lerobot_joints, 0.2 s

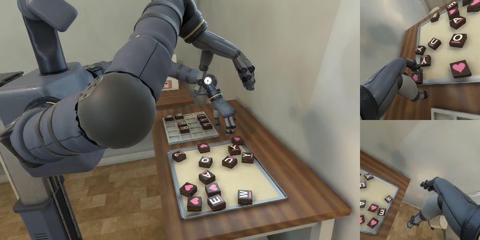R joints 116 42 -76 111 -96 99 -113, 489 -141 408, 0 0 -100, 100 0 0, 96, tips 15 -12 123, 21 106 124, 4 106 125, -13 107 122, -28 104 102. L joints 90 59 -108 85 121 -44 -50, 568 290 68, 0 0 -100, -50 87 0, 53, tips 15 -13 125, 24 -80 125, 7 -81 125, -9 -40 66, -21 -39 60. Torso joints 719. Camera 374 -742 601, 1 91 -41, 99 -5 -10
{"right_j1.pos": 115.6, "right_j2.pos": 42.0, "right_j3.pos": -76.2, "right_j4.pos": 110.6, "right_j5.pos": -95.9, "right_j6.pos": 98.6, "right_j7.pos": -112.8, "right_grip.pos": 100, "right_thumb_x.pos": 14.9, "right_thumb_y.pos": -12.0, "right_thumb_z.pos": 123.1, "right_index_x.pos": 21.1, "right_index_y.pos": 105.6, "right_index_z.pos": 124.2, "right_middle_x.pos": 3.9, "right_middle_y.pos": 106.3, "right_middle_z.pos": 125.3, "right_ring_x.pos": -12.6, "right_ring_y.pos": 106.7, "right_ring_z.pos": 121.6, "right_little_x.pos": -28.2, "right_little_y.pos": 104.4, "right_little_z.pos": 102.2, "left_j1.pos": 89.7, "left_j2.pos": 59.0, "left_j3.pos": -108.3, "left_j4.pos": 85.1, "left_j5.pos": 120.7, "left_j6.pos": -43.6, "left_j7.pos": -50.4, "left_grip.pos": 55, "left_thumb_x.pos": 15.2, "left_thumb_y.pos": -12.7, "left_thumb_z.pos": 124.7, "left_index_x.pos": 24.1, "left_index_y.pos": -80.2, "left_index_z.pos": 124.8, "left_middle_x.pos": 6.8, "left_middle_y.pos": -80.5, "left_middle_z.pos": 124.9, "left_ring_x.pos": -9.5, "left_ring_y.pos": -40.0, "left_ring_z.pos": 65.8, "left_little_x.pos": -21.1, "left_little_y.pos": -39.4, "left_little_z.pos": 59.7, "t1.pos": 718.5}

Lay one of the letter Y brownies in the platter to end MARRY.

{"right_j1.pos": 115.5, "right_j2.pos": 42.0, "right_j3.pos": -76.2, "right_j4.pos": 110.7, "right_j5.pos": -95.9, "right_j6.pos": 98.6, "right_j7.pos": -112.8, "right_grip.pos": 100, "right_thumb_x.pos": 14.9, "right_thumb_y.pos": -12.0, "right_thumb_z.pos": 123.1, "right_index_x.pos": 21.1, "right_index_y.pos": 105.6, "right_index_z.pos": 124.3, "right_middle_x.pos": 3.9, "right_middle_y.pos": 106.3, "right_middle_z.pos": 125.3, "right_ring_x.pos": -12.6, "right_ring_y.pos": 106.7, "right_ring_z.pos": 121.6, "right_little_x.pos": -28.2, "right_little_y.pos": 104.3, "right_little_z.pos": 102.2, "left_j1.pos": 85.7, "left_j2.pos": 48.8, "left_j3.pos": -103.5, "left_j4.pos": 76.4, "left_j5.pos": 126.2, "left_j6.pos": -52.5, "left_j7.pos": -65.6, "left_grip.pos": 55, "left_thumb_x.pos": 15.3, "left_thumb_y.pos": -12.7, "left_thumb_z.pos": 124.8, "left_index_x.pos": 24.1, "left_index_y.pos": -80.3, "left_index_z.pos": 124.8, "left_middle_x.pos": 6.8, "left_middle_y.pos": -80.6, "left_middle_z.pos": 124.9, "left_ring_x.pos": -9.5, "left_ring_y.pos": -39.9, "left_ring_z.pos": 65.7, "left_little_x.pos": -20.9, "left_little_y.pos": -39.5, "left_little_z.pos": 59.8, "t1.pos": 718.8}
